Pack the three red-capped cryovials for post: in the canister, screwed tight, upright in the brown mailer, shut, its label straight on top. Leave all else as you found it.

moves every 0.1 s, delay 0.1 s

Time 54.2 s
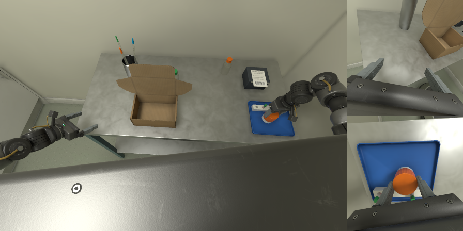C565 R629693342500600500400500499057e629607284 L396681329549557565582495442110e354595239

R499510499499537501500
R499510499499536500500
R499510498500536500500
R499510498500536501500
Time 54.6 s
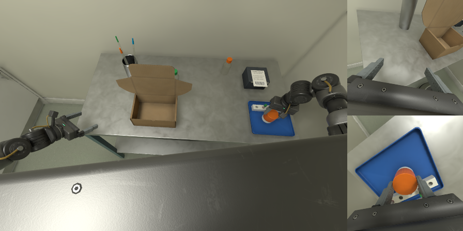C565 R629693342500600500409500541057e627609283 L396681329549557565582495442110e354595239

R499510499499537501500
R499510499499537501500
R499510499500537501500
R500510498499536500500
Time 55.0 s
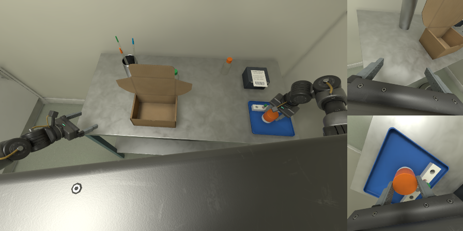C565 R629693342500600501439500579057e625612283 L396681329549557565582495442110e354595239

R502502502500493500500
hold
hold
R501502500500500500500
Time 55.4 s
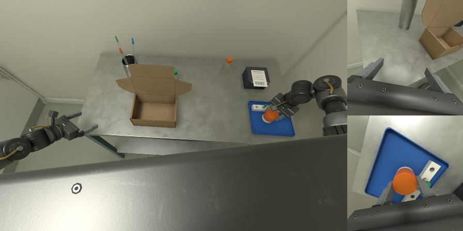C565 R629693342500600500439500579057e624612282 L396681328549558565582495442110e354595238

hold
hold
hold
hold
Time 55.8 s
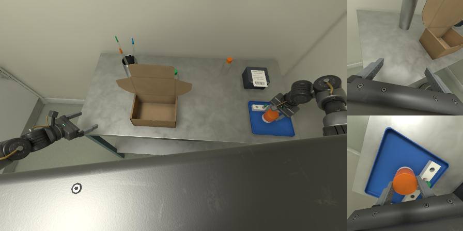C565 R629693342500600500439500579057e624612282 L396681328549558565582495442110e354595238

hold
hold
hold
hold
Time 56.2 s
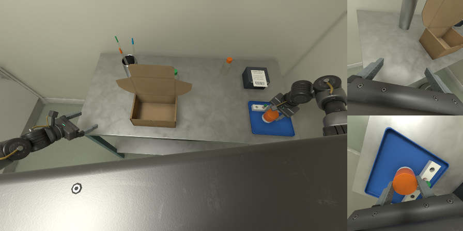C565 R629693342500600500439500579057e624612282 L396681328549558565582495442110e354595239

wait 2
R500498499
R501493499
R501483500e508492500
R500474500500498500500e520479502
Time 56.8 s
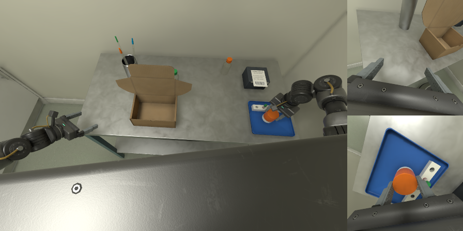C565 R629691341500600500439500579057e625611281 L395681328549558565582495442110e353595238

R496467499500487500500e529466503
R493464497500474500500e533458504
R488464497500459500500e530454506
R482467496499449501500e526453510
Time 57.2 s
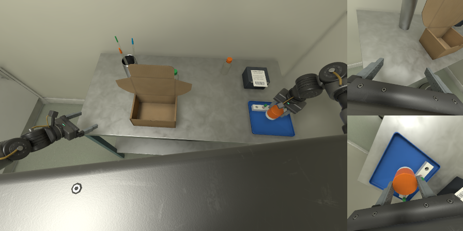C565 R628680341501600501427500568057e634600282 L395681328549558565582495442110e353595238

R472474496499444501500e517458514
R463482496499443500500e509466518
R454490496499444500500e500475523
R448495496499444500500e493481528
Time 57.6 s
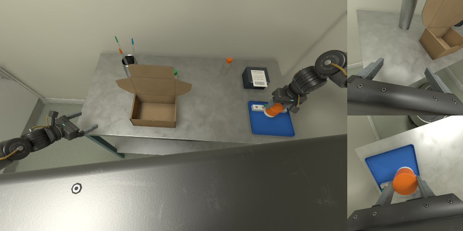C565 R615669340501600501400501491057e641582290 L395681328549558565582495442110e353595238

R445498497500443500500e487484532
R446500497500444500500e482490533
R445500496499445500500e478496533
R444500496499445500500e473498535
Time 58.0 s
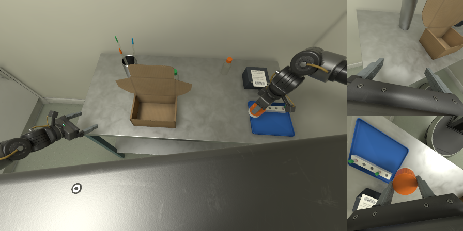C565 R594669338500600501436501423057e635578303 L395681328549558565582495442110e354595238

R445500496500445500500e470496536
R444500496500444500500e466497536
R445499496500444500500e461496537
R445499497500444500500e457496536
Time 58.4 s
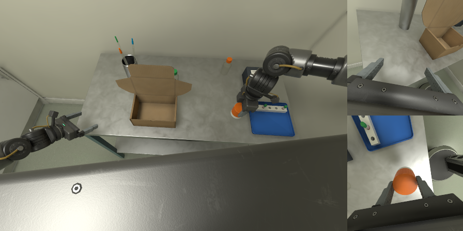C565 R571669336500600501509501400057e621576317 L395681328549558565582495442110e353595238

R445499497500444500500e454498533
R445500496499445500500e451499530
R444500497500444500500e446493530
R444499498500443500500e443493527
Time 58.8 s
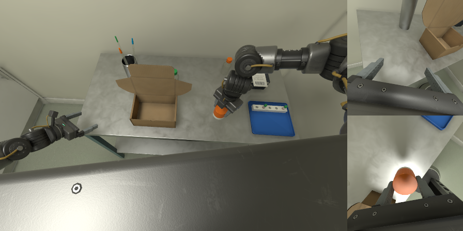C565 R552669335500600500570500428057e607575327 L395681328549558565582495442110e353595238

R445499499500445500500e444496521
R445500500500444500500e443497517
R445500503500444500500
R445499506500444500500
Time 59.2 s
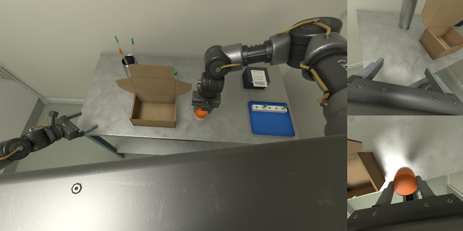C565 R530669334500600500600500499057e584573336 L396681328549558565582495442110e354595238

R445499509500444500500
R447500511500444500500
R451500512500443501500
R455499512500445501500
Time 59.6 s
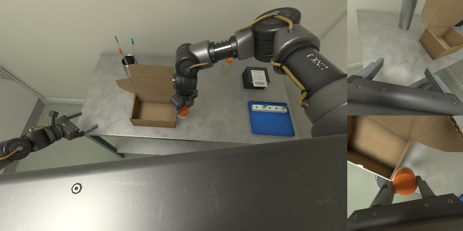C565 R508669337501600500572499569057e560571339 L396681328549558565582495442110e354595238

R463499510500452501500
R469499509501462500500
R480499506501478500500
R488499504
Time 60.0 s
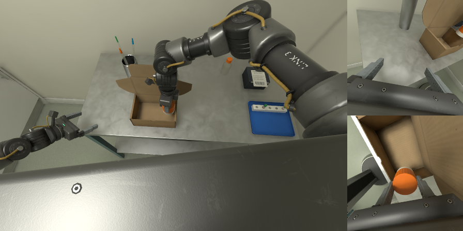C565 R491669342500600500509500600057e541566337 L396681328549558565582495442110e354595238

R495500502
hold
hold
hold
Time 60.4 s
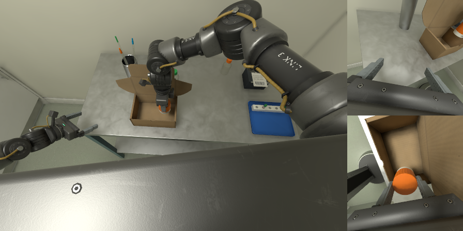C565 R488669343500600501506499600057e539566337 L396681328549558565582495442110e354595238

hold
R500503500
R501509500
R501522499
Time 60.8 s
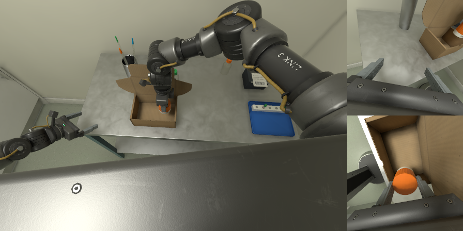C565 R488670343500600501506499600057e539567336 L396681328549558565582495442110e354595238

R501534499
R501541499
R500541499
R500534499
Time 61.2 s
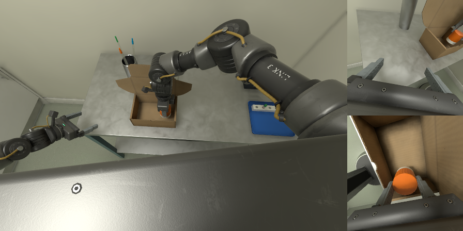C565 R489686342500600500506500600057e536578332 L396681328549558565582495442110e354595238

R500525499e495521490
R500515499e499517492
R501509500500500500513e501513495
R501504501
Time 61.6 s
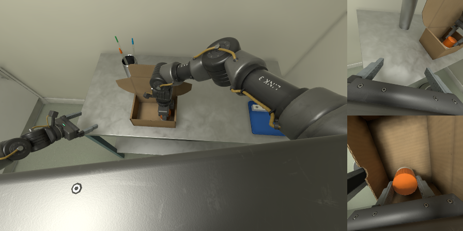C565 R488693342500600501506499600057e534585329 L396681328549558565582495442110e354595238

R501502500
hold
R500499500
R500495500
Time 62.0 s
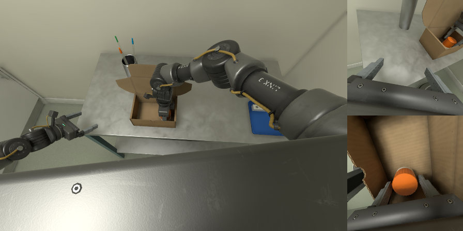C565 R489694342500600500506500600070e535586328 L396681328549558565582495442110e354595238

R500488500
R500475500
R501463500500500501497
R506457499500502503500
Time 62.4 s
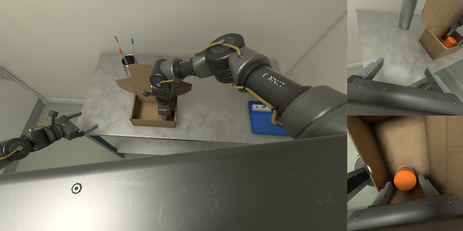C565 R488687342500600501506499600070e536583331 L396681328549558565582495442110e354595238

R513457497501505505500
R521465496502509509494
R527475494502512512489
R530480493502514514500
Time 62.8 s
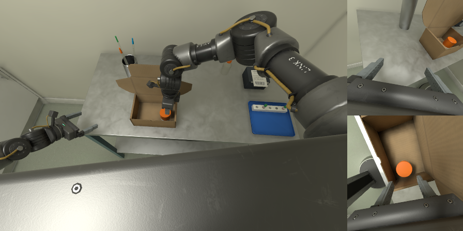C565 R496670341489599504517498598056e558572338 L396681328549558565582495442110e354595238

R529481494502514514495
R528482494503513513500
R524485494502511511500
R517489496501508508500
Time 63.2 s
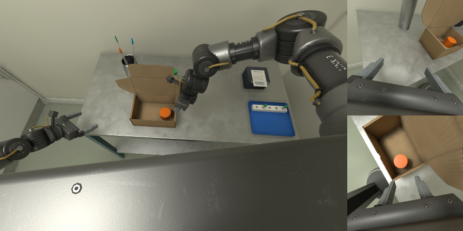C565 R506663338473595511535499594051e582572337 L395681328549558565582495442110e353595238

R510493498501505505500
R504498499
R501500500
hold
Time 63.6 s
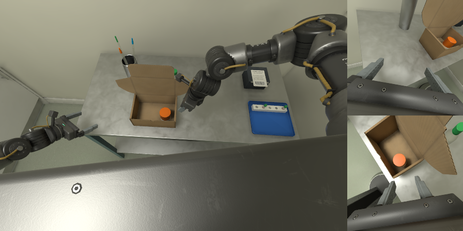C565 R509661338469594513539500592051e588572335 L395681328549558565582495442110e353595238

hold
hold
B496500496
B483500483
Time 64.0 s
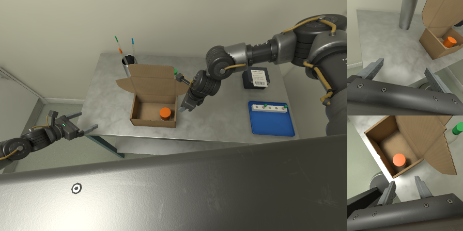C565 R510661338469594513539500592051e588572335 L396681328549558565582495442110e353595238

B467501466
R502497495 L502497497 B455502453
R504496493501501501500 L504495495 B453502450
B457502457
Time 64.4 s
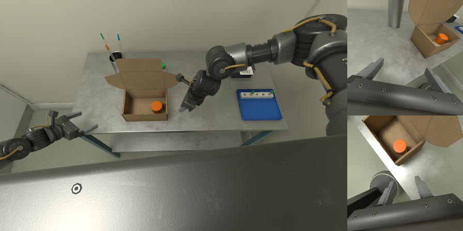C565 R510661338469594513539500592051e588572336 L396681329549558565582495442110e353595239

B471501471
L496504504
R494503506499499499500
L497504504
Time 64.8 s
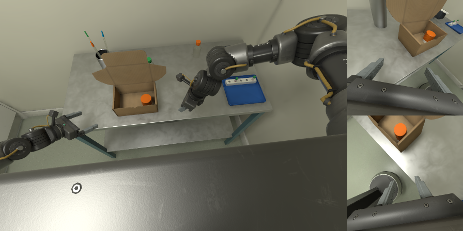C565 R509661338469594514540500592051e589572336 L396681329549558565582496442110e354595239

hold
hold
R503498496
hold
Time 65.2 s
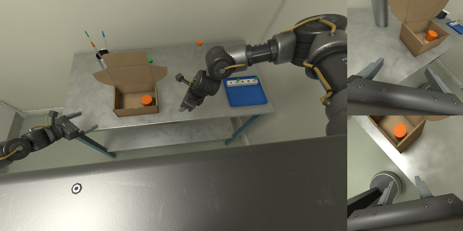C565 R509661338469594513539500592051e588572336 L395680329549558565582496442110e353595239

hold
hold
hold
hold
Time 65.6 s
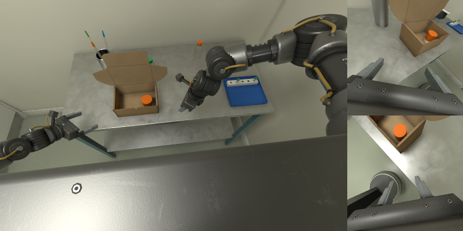C565 R510661338469594513539500592051e589572335 L396681328549558565582495442110e354595238

R500498501500499500500 L501497496500502500500
R498498506500498501497 L500494493499504501500
R496498513500496501500 L498488486497510502500
R495497518500495502500 L497480479495516503500
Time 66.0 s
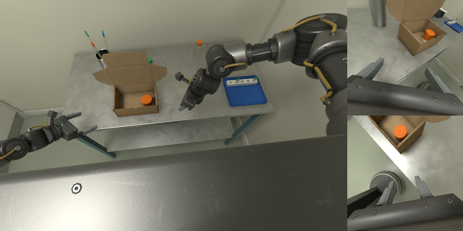C565 R509661340468594512537500593050e588571336 L396679325553559561578495437110e352592238

R493494524501493502495 L497472478494522505500
R492493529501492503494 L497466482493526507500
R490492535501489503500 L499467496493527509500
R489491541500488504496 L500469513493527510500
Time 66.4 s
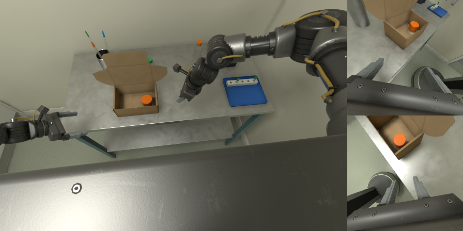C565 R505658352463593509526501597042e587569337 L394667319563569536554495416110e346579244

R487490545501487504500 L503475535494525511500
R487491545501487504497 L504479552495522513500
R487491545501487504500 L508481566496519514500
R488491543501487504497 L510481574497515515468
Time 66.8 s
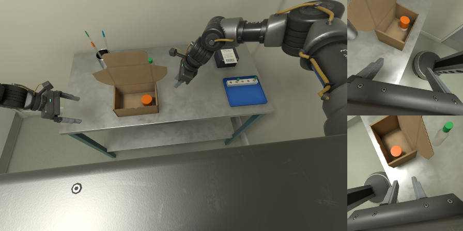C565 R500654369457590502507501600035e579565339 L396658336558581513527496404110e354577270

R490491538501488504500 L513480578499512515500e554470594
R492492533501490504500 L512480574500509514460e561459586
R493494526501493503500 L509479567501506513460e564458572
R494495520501494502500 L507480556501504511460e564467556
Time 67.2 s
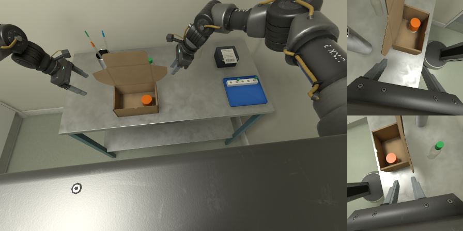C565 R496651382453588497493500600032e569564340 L399652362545589505515497401084e370568297

R496497514500496501500 L504486537501503508460e548480535
R497497509500497500497 L502491522502502504467e528492518
R498498504 L499496509501500502500
hold
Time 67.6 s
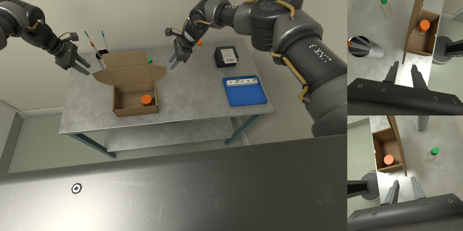C565 R494650387452588494488500599029e558563340 L401647376537593504512500401030e390559314

hold
hold
hold
L501500500
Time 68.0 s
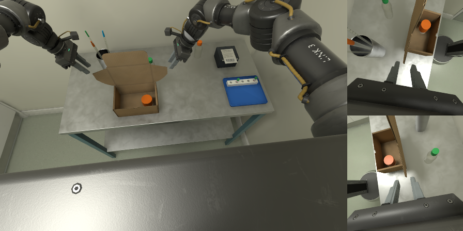C565 R495650387452588494488500599029e558563340 L401647376537593504512500401030e391559314

R499501500 L501501500
R497505500 L502506500
R494512500500500501497 L505513501500500500497e504505501
R490519500 L509521502
